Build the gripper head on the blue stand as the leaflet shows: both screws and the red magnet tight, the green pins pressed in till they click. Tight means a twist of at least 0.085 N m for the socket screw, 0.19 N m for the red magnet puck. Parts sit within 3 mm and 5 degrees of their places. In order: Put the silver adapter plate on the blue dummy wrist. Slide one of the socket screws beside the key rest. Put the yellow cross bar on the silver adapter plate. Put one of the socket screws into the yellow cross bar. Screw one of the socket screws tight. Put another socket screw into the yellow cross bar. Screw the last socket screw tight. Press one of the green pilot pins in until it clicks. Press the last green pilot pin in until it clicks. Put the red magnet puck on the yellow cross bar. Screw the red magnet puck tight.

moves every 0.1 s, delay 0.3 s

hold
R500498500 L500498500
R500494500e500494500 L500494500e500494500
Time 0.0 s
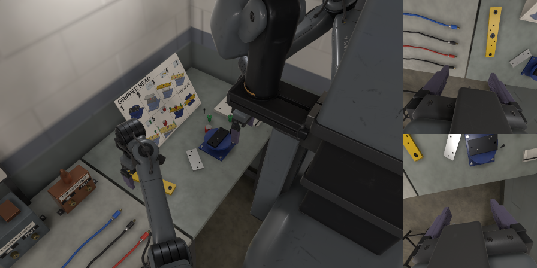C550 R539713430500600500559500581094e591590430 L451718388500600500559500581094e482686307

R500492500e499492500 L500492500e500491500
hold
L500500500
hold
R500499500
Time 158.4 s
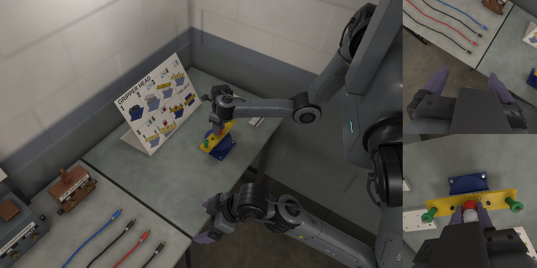C550 R520753469500600500444500417033e595691441 L501707341445583513524500597094e611691302

hold
hold
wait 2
R501500500500488500500
R500500500500466500500
R500500500500452500500
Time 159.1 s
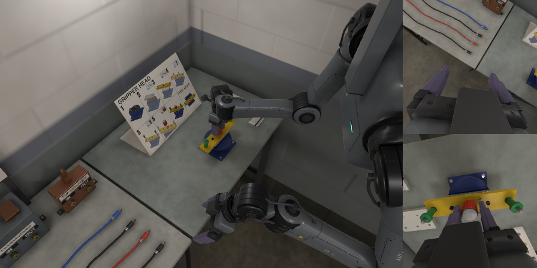C550 R520754469500600500444500417043e594691440 L501707341445583513524500597094e611691302

R500500500500448500500
R501500500499448500500
R500500500499448500500
R500500501500448501500
R500500500500448501500
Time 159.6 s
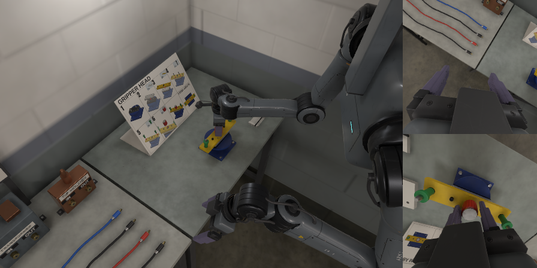C550 R520754469501600501505501400043e599692441 L501707341445583513524500597094e611691302

R500500500500448500500
R500500500500448500500
R500500501499448500500
R500500500499449500500
R500500500500448500500
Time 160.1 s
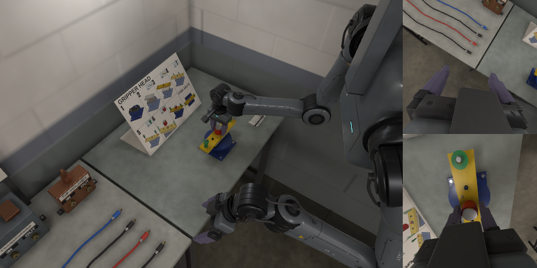C550 R520754469500600501592500461043e605694441 L501707341445583513524500597094e611691302

R500500500500448500500
R500500500500448500500
R500500500500448500500
R500500500499449500500
R500500500499449500500
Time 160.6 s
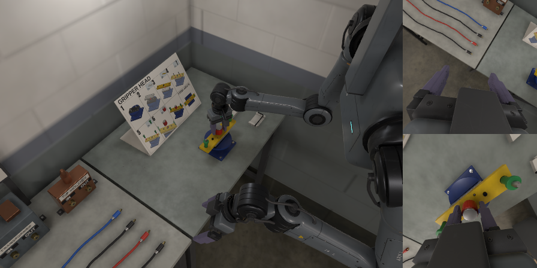C550 R520754469500600500582500557043e606694441 L501707341445583513524500597094e611691302

R500500499500448500500
R500500500500448500500
R500500501500448500500
R499500500500448500500e488498506
R500500500500448499500
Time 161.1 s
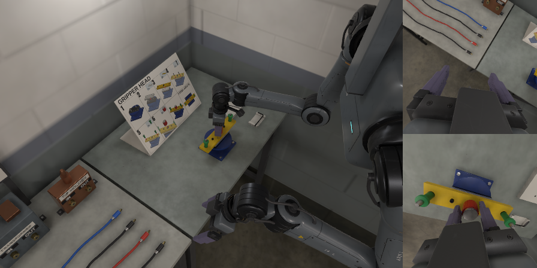C550 R520754469500600500505500600043e605694441 L501707341445583513524500597094e611690302

R500500500500448499500
R500500500500448500500
R500500500499448500500
R500500500499449499500e493498504
R500500500500449500500e499499500
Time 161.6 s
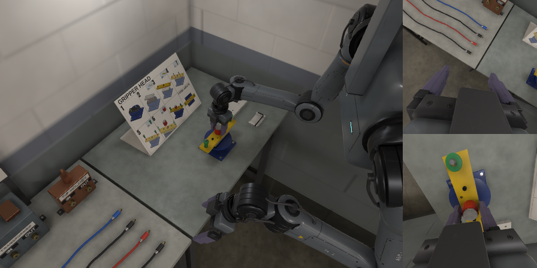C550 R520754469500600500418500557043e600692445 L501707341445583513524500597094e611691302

R501500499500448500500e500500500
R500500500500448500500e500500500
R499500501500448500500e500500500
R500500500500447500500e501500499
R501500500500459500500
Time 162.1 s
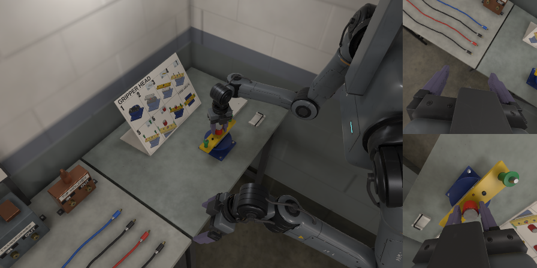C550 R520754469500600500412500452043e597691447 L501707341445583513524500597094e611691302

R500500500500481500500
hold
hold
hold
R500500500500500500460
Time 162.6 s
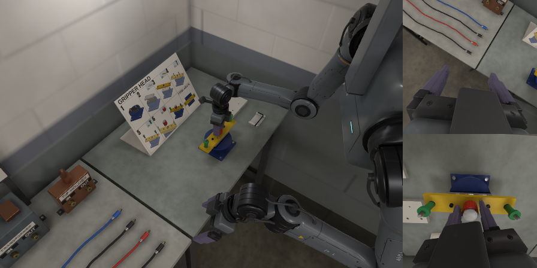C550 R520754469500600500462500408043e597691448 L501707341445583513524500597094e611691302

R500500500500500500460
R500500500500500500460
hold
R500500500500500500462
hold
R500500500500512500500
R500500500500534500500
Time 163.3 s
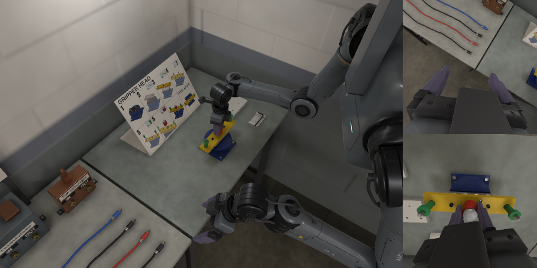C550 R520754469500600500462500408034e596691448 L501707341445583513524500597094e611691302

R500500500500548500500
R500500500500552500500
R500500500500553500500
R500500500500553500500
R500500500500552500500
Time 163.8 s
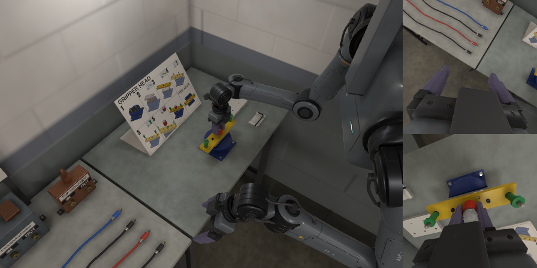C550 R520754469500600500419500441034e600692444 L501707341445583513524500597094e611691302

R500500500500552500500
R500500500500552500500
R500500500500552500500
R500500500500552500500
R500500500500552500500
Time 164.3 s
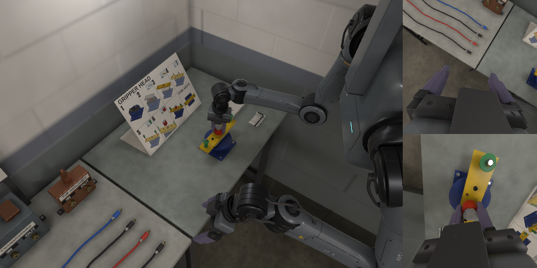C550 R520754469500600500404500528034e604693442 L501707341445583513524500597094e611691302

R500500500500552500500
R500500500500552500500
R500500500500551500500
R500500500500552500500
R500500500500552500500
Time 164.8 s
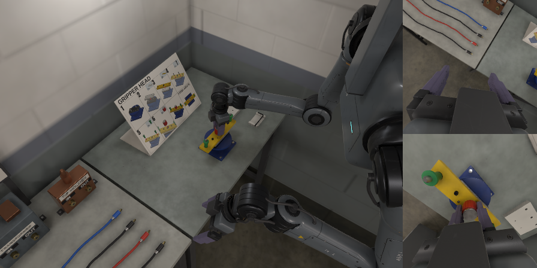C550 R520754469500600500483500599034e606694440 L501707341445583513524500597094e611691302

R500500499500552500500
R500500499500552500500
R500500499500552500500
R500500499500552500500
R500500499500552500500
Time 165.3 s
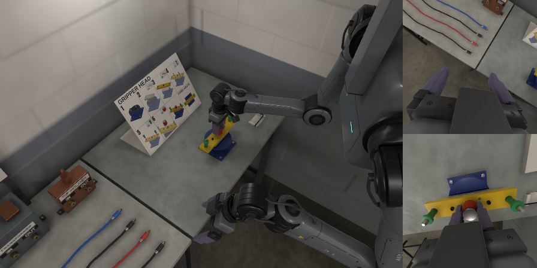C550 R520754469500600500574500567034e605694441 L501707341445583513524500597094e611691302

R500500499500552500500e486497501
R500500499500552500500
R500500499500552500500
R500500499500552500500
R500500499500552500500e491497498
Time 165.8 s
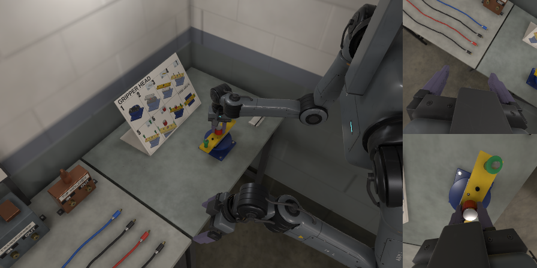C550 R520754469500600500598500482034e600693441 L501707341445583513524500597094e611691302

R500500499500552500500e498499499
R500500499500552500500e500500501
R500500499500552500500e501500501
R500500499500552500500e501500500
R500500499500552500500e500500500
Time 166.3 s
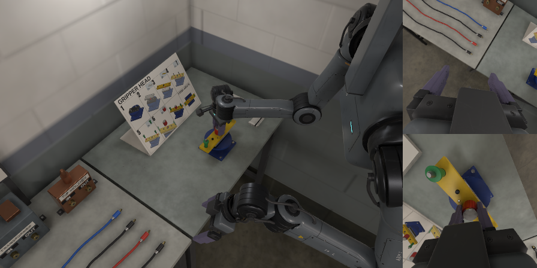C550 R520754469500600500537500407034e595691440 L501707341445583513524500597094e611691302

R500500499500539500500
R500500500500518500500e500500500
hold
hold
hold
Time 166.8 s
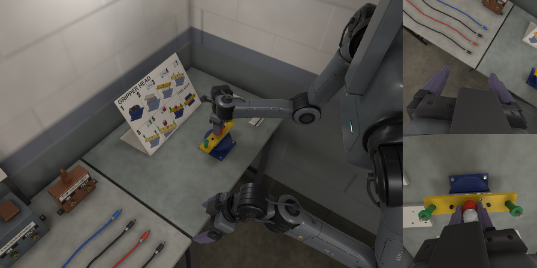C550 R520754469500600500445500416034e594691440 L501707341445583513524500597094e611691302

R500500499500500500514
R500500499500500500510
hold
hold
hold
hold
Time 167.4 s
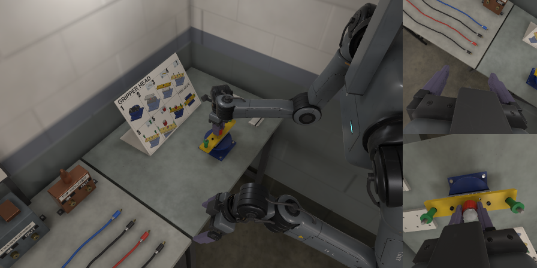C550 R520754469500600500444500417045e594691440 L501707341445583513524500597094e611691302

R500500501500488500500
R500500501500466500500
R501500500500452500500
R500500499500448500500
R500500500500448500500
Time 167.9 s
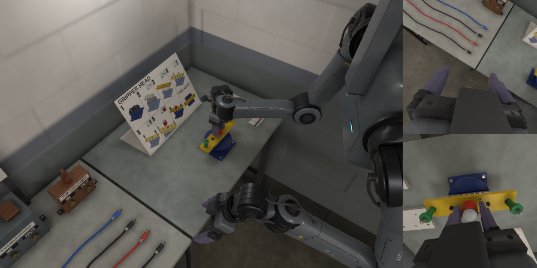C550 R520754469500600500457500410044e596692441 L501707341445583513524500597094e611691302

R500500501499448500500
R501500500499448500500
R500499500500448501500
R500500500500449501500
R500500500500449500500
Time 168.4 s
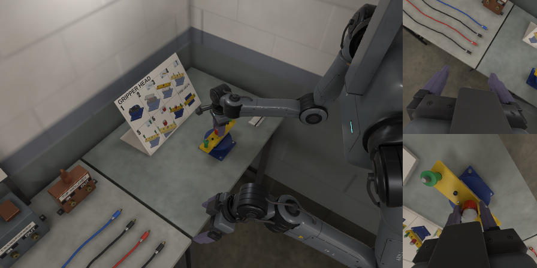C550 R520754469501600500553500415044e603693441 L501707341445583513524500597094e611691302

R499500500499448500500
R500500500499448500500
R500500500500449500500
R500500500500448500500
R500500500500448500500
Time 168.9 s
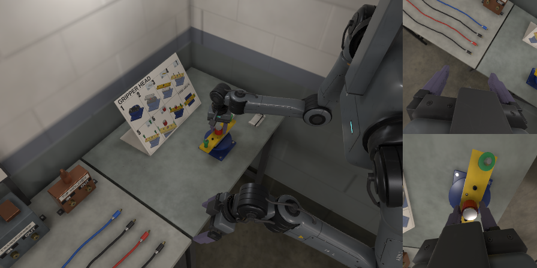C550 R520754469500600500600500491044e605694441 L501707341445583513524500597094e611691302

R500500500500448500500
R500500500500448500500
R500500500499448500500
R500500500499448500500
R500500500500449500500
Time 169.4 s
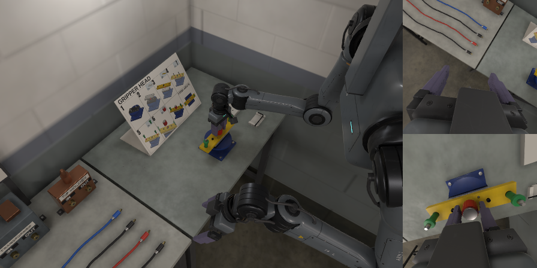C550 R520754469500600501561500579044e606694441 L501707341445583513524500597094e611691302

R500500500500448500500
R500500500500448499500e488497507
R499500500500448499500
R499500501500448500500
R501500500500449500500
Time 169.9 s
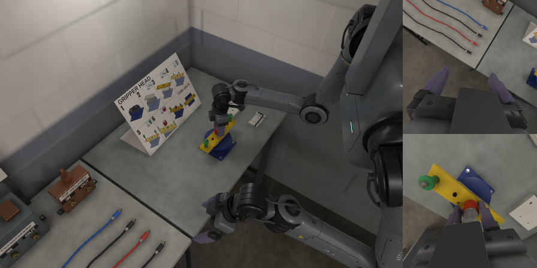C550 R520754469500600500456500590044e602693443 L501707341445583513524500597094e611691302

R501500500500449500500
R499500500499448500500e493498504
R500500500499448499500e497500498
R500500499500448499500e498500499
R500500500500448500500e499500501
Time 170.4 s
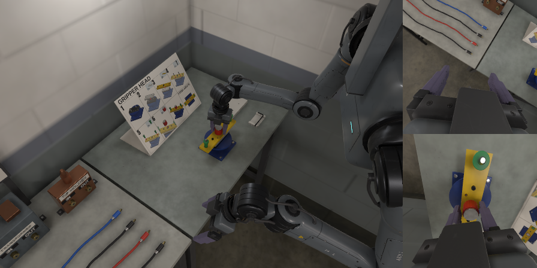C550 R520754469500600501401500510044e598691448 L501707341445583513524500597094e611691302

R500500501500448500500e500500500
R500500500500448500500e501500500
R500500500500459500500
R500500500500481500500
hold
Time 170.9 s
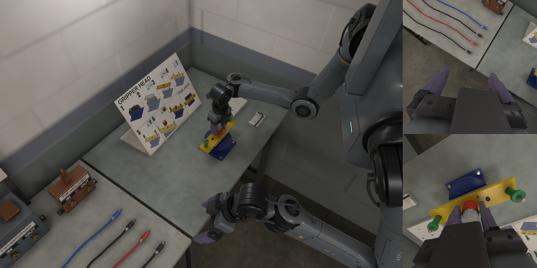C550 R520754469500600500431500428044e597691448 L501707341445583513524500597094e611691302

hold
hold
hold
R500500500500500500460
R500500500500500500460
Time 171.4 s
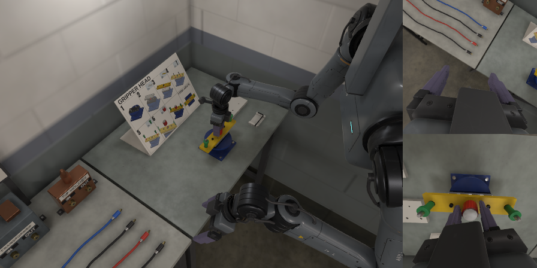C550 R520754469500600500461500408044e596691449 L501707341445583513524500597094e611691302

R500500500500500500460
hold
R500500500500500500462
hold
R500500500500512500500
R500500500500534500500
R500500500500548500500
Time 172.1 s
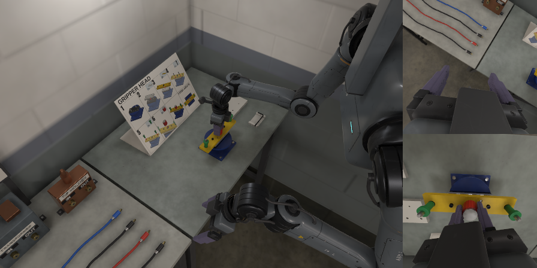C550 R520754469500600500461500408034e596691449 L501707341445583513524500597094e611691302

R500500500500552500500
R500500500500553500500
R500500500500553500500
R500500500500552500500
R500500500500552500500
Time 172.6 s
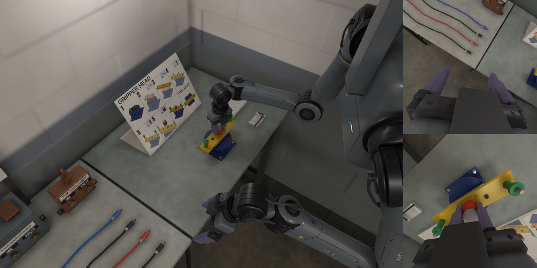C550 R520754469500600500405500468034e601693444 L501707341445583513524500597094e611691302

R500500500500553500500
R500500500501553500500
R501500500501552500500
R501500500500552500500
R501500500500552500500
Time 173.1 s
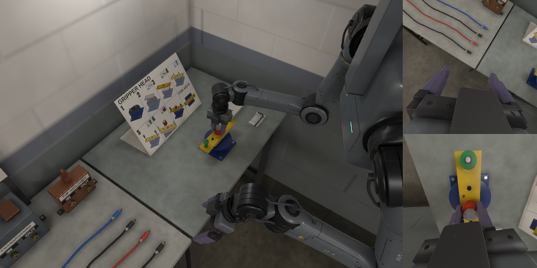C550 R520754469500600500423500564034e605694441 L501707341445583513524500597094e611691302

R501500500501551500500
R501500500501552500500
R501500500500552500500
R501500499500552500500
R501500499500552500500
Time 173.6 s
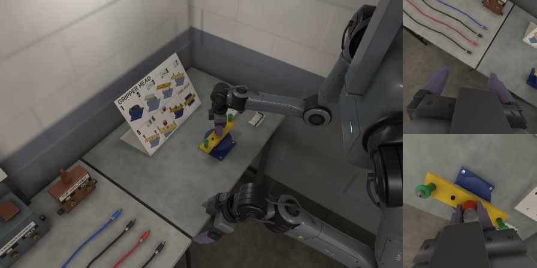C550 R520754469500600500513500599034e606694440 L501707341445583513524500597094e611691302

R501500499500552500500
R501500499500552500500
R501500499500552500500
R501500499500552500500e487497501
R500500499500552500500
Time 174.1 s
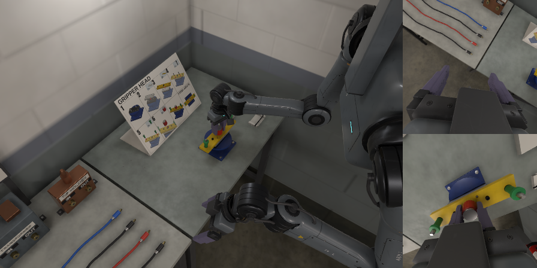C550 R520754469500600500591500541034e604694440 L501707341445583513524500597094e611691302

R500500499500551500500
R500500499500551500500
R500500499500552500500e488497498
R500500499500552500500e492498499
R500500499500552500500e496499500
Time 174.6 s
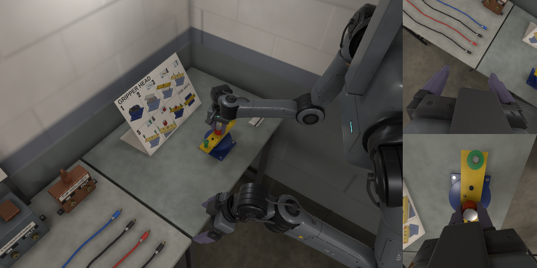C550 R520754469500600500589500454034e598692440 L501707341445583513524500597094e611691302

R500500499500552500500e499499500
R500500499500552500500e501500501
R500500499500553500500e500500501
R500500499500552500500e499500500
R500500500500540500500e500499500
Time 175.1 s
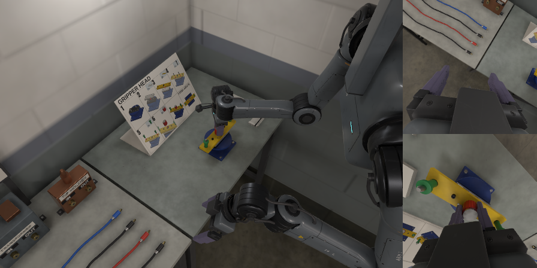C550 R520754469500600500498500400034e594691440 L501707341445583513524500597094e611691302

R500500500500518500500
hold
hold
R500500500500500500514
R500500500500500500510
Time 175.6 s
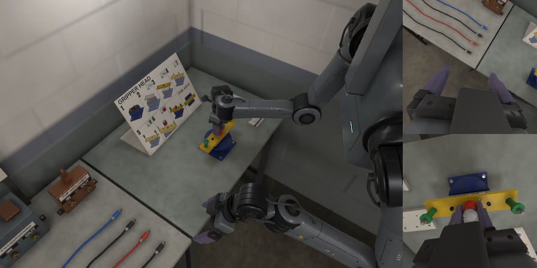C550 R520754469500600500444500417034e594691439 L501707341445583513524500597094e611691302

hold
hold
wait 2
R500500500500496500500
R500500500500478500500
R500500500500458500500
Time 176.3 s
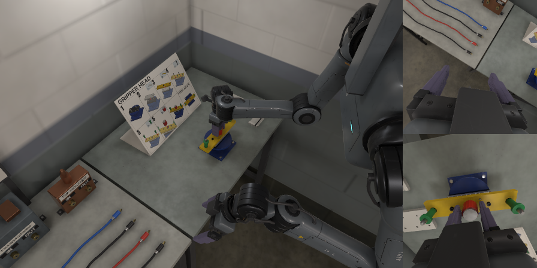C550 R520754469500600500444500417044e594691439 L501707341445583513524500597094e611691302

R500500500500449500500
R500500500500448500500
R500499500499448500500
R500500500499448500500
R500500500500448501500
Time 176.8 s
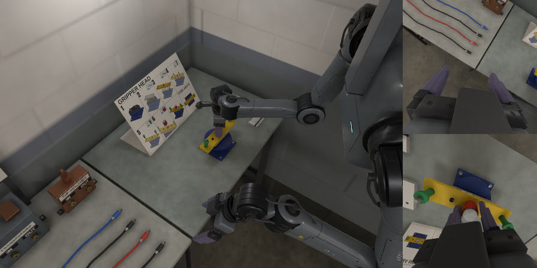C550 R520755469500600501516500401044e600693441 L501707341445583513524500597094e611691302

R500500500500448501500
R500500500500449500500
R500499500500449500500
R500500500499448500500
R501501500499448500500
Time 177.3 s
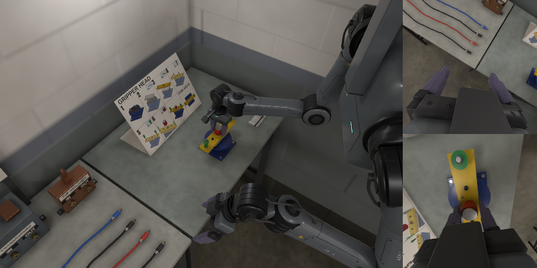C550 R520755469500600500588500452044e604693441 L501707341445583513524500597094e611691302

R500500500500448500500
R500500500500448500500
R499500500500448500500
R499500500500448500500
R500500500500448500500
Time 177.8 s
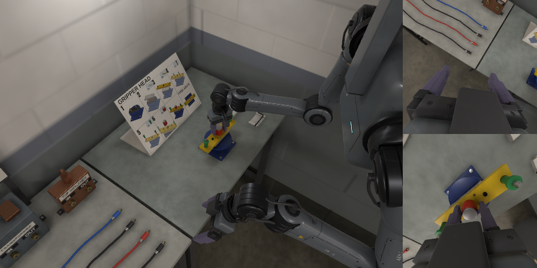C550 R520754469500600500582500557044e606694441 L501707341445583513524500597094e611691302

R500500500499449500500
R500500500499448499500
R500500500500448499500
R500500500500448500500
R500500500500448500500e489498508
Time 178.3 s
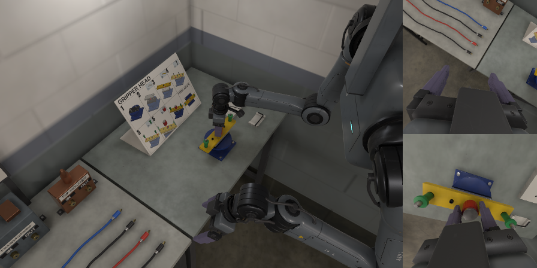C550 R520755469500600500495500600044e604693441 L501707341445583513524500597094e611691302

R500500500500448500500
R500499501499448500500
R500500500499448499500
R499500500500448500500e492496509
R500500501500449500500e498498504
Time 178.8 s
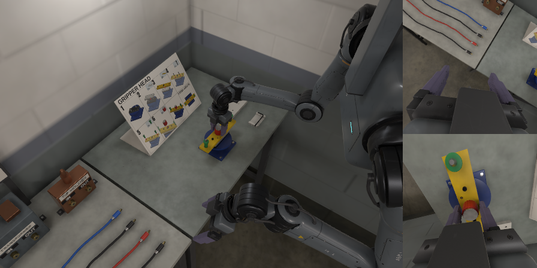C550 R520754469500600501418500557044e600693445 L501707341445583513524500597094e611691302

R501500500500449500500e499499500
R500500499500448500500e499500500
R499500500500448500500e499500500
R500500500500448499500e500500499
R501500500500451500500e501500498
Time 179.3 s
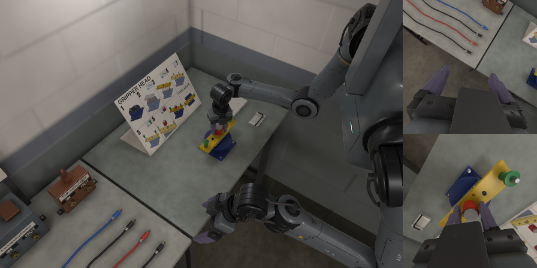C550 R520754469500600500408500461044e597691448 L501707341445583513524500597094e611691302

R500500499500470500500
R500500500500490500500
hold
hold
R501501500500500500493
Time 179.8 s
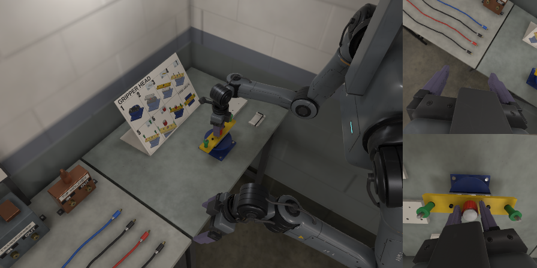C550 R520754469500600500462500408044e597691448 L501707341445583513524500597094e611691302

hold
R500500500500500500493
hold
R500500500500500500493
R500500500500500500493
hold
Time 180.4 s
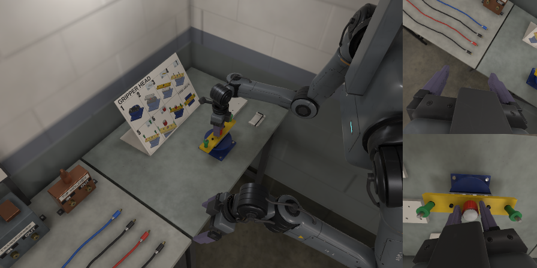C550 R520754469500600500462500408037e597691448 L501707341445583513524500597094e610691302

R500500500500500500493
hold
R500500500500500500493
R500500500500504500500
R500500500500523500493
R500500500500543500500
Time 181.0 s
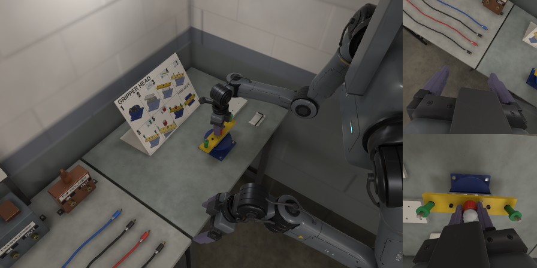C550 R520754469500600500462500408034e597691448 L501707341445583513524500597094e610691302

R500500500500551500500
R500500500500553500500
R500500500500553500500
R500500500500553500500
R500500500500552500500
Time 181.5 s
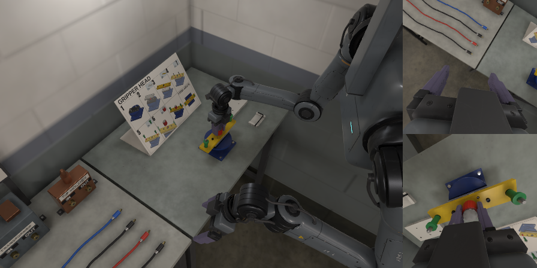C550 R520754469500600500420500441034e600693445 L501707341445583513524500597094e610691302

R500500500500552500500
R500500500500553500500
R501500500500553500500
R501500500500552500500
R501500500500552500500
